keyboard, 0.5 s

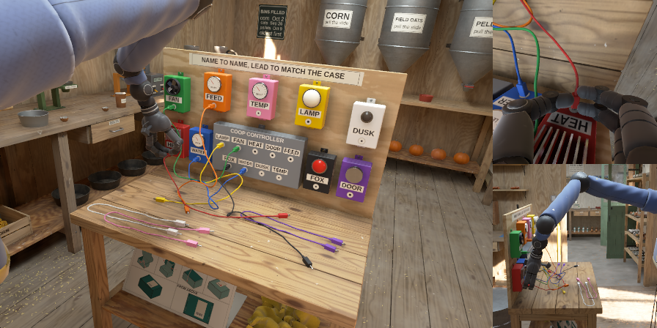R -259 452 1177, 32 93 17, -90 24 37, 4, tips 0 -13 159, 15 13 160, -15 15 160. Base. Camera 542, 3 37 93, 100 -8 0

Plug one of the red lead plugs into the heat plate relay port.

> d4 w9 x4
